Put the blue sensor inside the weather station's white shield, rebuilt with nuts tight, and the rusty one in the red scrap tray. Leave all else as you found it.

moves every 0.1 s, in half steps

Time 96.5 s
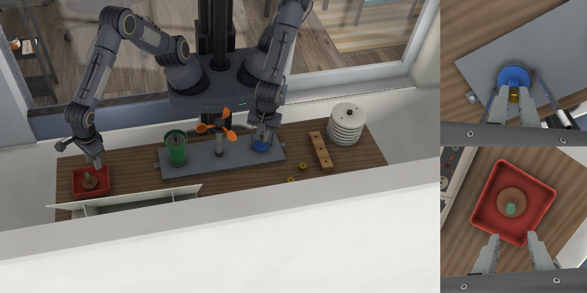C551 R398801475498600498426500567036e422705539 L540807507500600500406500535012e561694560

R588486575495464504500
R595490577495462504500
R596494574495462504500
R600494573495462504500 L501498502500500500540
R606494571494462502500 L501498502500500500540
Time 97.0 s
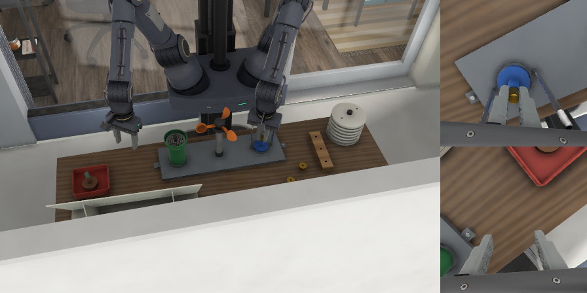C551 R424799496496600491407500537055e427692561 L540807507500600500406500535015e561694560

R604496567494464502500 L501498502498500501540
R605498563496464501500 L501498502498500501533
R609498563496462499500 L501494502
R608498560494462500500 L501476502
R609500557494462500500 L503456501
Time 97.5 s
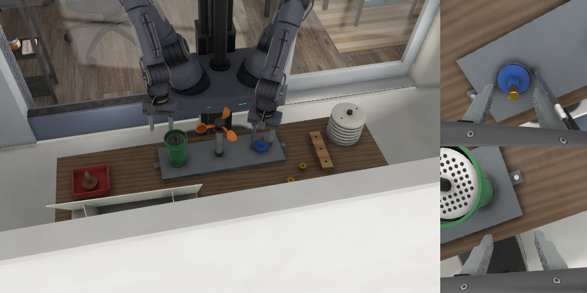C551 R449799511498599485400499506055e428689574 L540805507500600500406500535052e562693561

R612500554493462498500 L506444500
R615500551493462498500 L513442495
R617500550495462498500 L525444491
R620502547495462498500 L536450487
R622502544495462498500 L545456484
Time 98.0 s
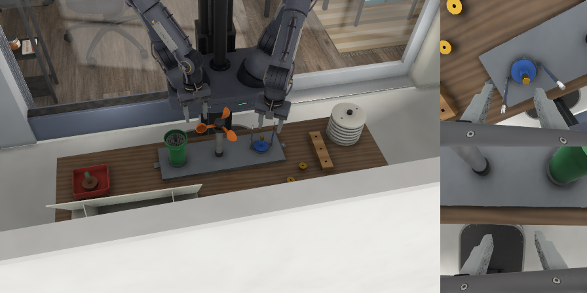C551 R483800526506597479406499467055e431688571 L546790505500600500406500535055e567691568

R618502541494464496500 L553464483
R617502537496464495500 L560470483
R616502534496464495500e571500449 L564474484
R617504531496464495500e580504455 L579478483500498500500
R619504530496464495500 L597480485502494499500
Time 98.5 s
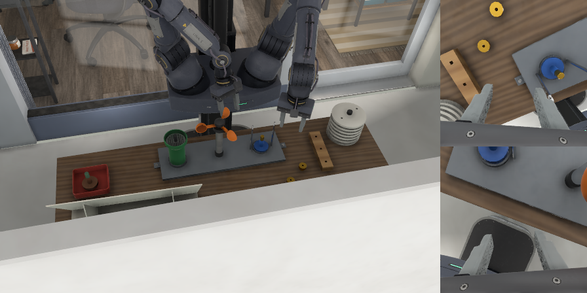C551 R514802535517596478422499437055e448688557 L565783500500600500406500533055e573691570

R620504528496464495500 L611484489506478498500
R624504526495466493500 L618488492509460497500
R622506523496476495500 L618496499512452498500
R624508520 L621502506512452498500
R620508517499498498500 L617510514513454500500
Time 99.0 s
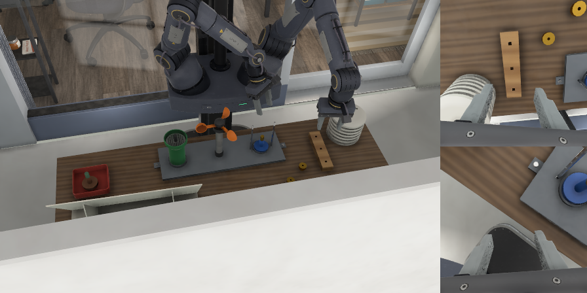C551 R544804541524595480437499422055e474694548 L594782499499600509400499501055e579695566

R622508514 L619516518513452500500
R620510509 L612526524511452502500
R621512506 L605532529511452502500
R620514502 L593538531511456502500
R618518499 L581544531510458503500
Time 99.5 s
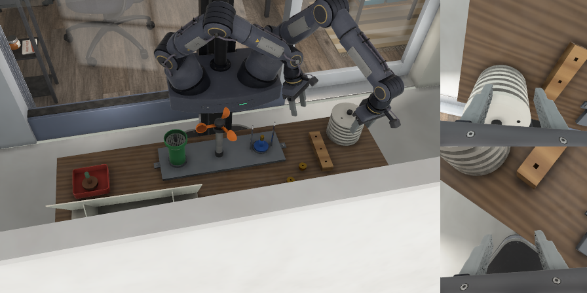C551 R581808544524595480437500422055e500707546 L626792506490598519411500454055e589704556

R614522494 L566552530508462504500
R603528491 L552556528508466504500
R577534490 L538566525508466504500
R550538491 L527574522506466504500e530548470
R526536491 L512572517504470505500
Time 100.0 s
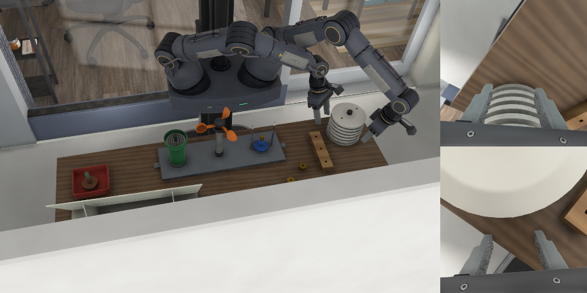C551 R603818542524595480437499422055e518725547 L638810513478596520431500428055e598716549

R511532494 L501564510504476505500
R501518497 L494550506503486503500
L493536505
L495516504
L497504503
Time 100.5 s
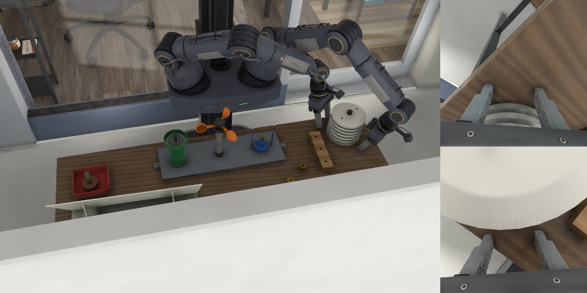C551 R604821541525595480437500422055e520728547 L637821514475595520438500422055e602723546

hold
hold
R504502492 L491498510
R510500486 L482498515
R515502482 L477498519
R516502484 L478498516
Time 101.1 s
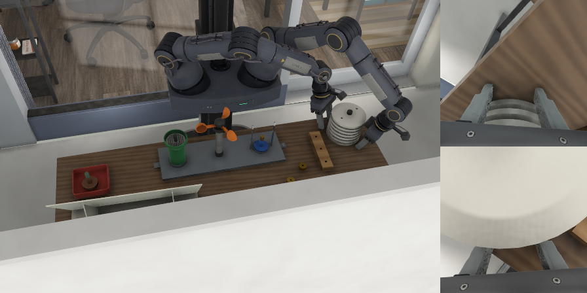C551 R606821539524595481438500422055e521730546 L635821516475595520437500422055e600720547

R512502487 L482498515
R511500490497500499500 L487500511
R509500488497500497500 L489500510501498504500
R509498490496500495500 L485502512
R509498488
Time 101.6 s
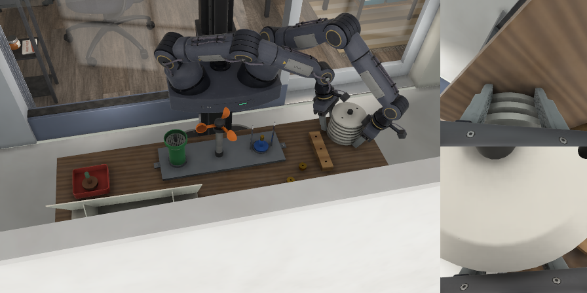C551 R608821538525595480438500422056e522732546 L633821518475595519438500422055e600718548

L484502510504500505500
hold
hold
R507486489 L484490510
R507472489 L482478509
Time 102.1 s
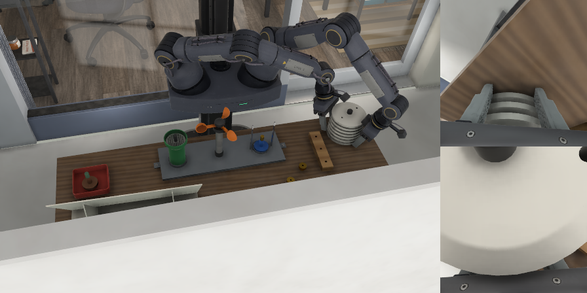C551 R608820538524595481438500422056e522732546 L633820518475595519438500422055e599718548

R504452488 L480460509
R500438489496502495500 L475446507504502505500
R489430487496504495500 L463438504504504505500
R479426484496504495500 L451436500504504505500
R468428482495506493500 L440438498506506504500
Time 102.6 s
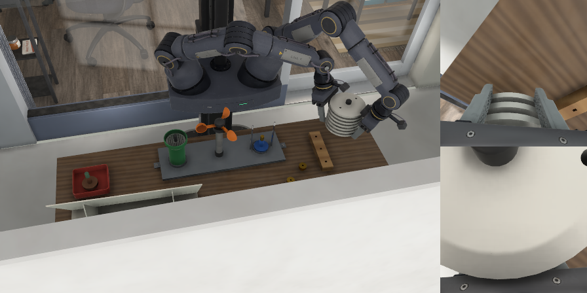C551 R603806537523595480436500424056e517724546 L627806516476595520436500424055e595710553

R459434480495508493500 L430444495506508504500
R452442479496510495500 L421450492504510505500
R448448478496512495500 L416458491504512505500
R445454477496512495500 L414462490505512507500
R443458478496514495500 L412466491506512506500
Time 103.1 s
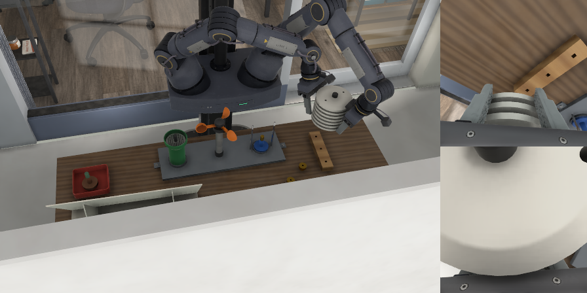C551 R588794534521595478428500430056e503710545 L610794511478595523428500430055e586702557

R443462476496514495500 L409470489504514505500
R441464476496514495500 L409472489504514505500
R441468476496514495500 L407474490506514504500
R440470474494516496500 L407476490506516504500
R440472474494516496500 L407478490504516505500
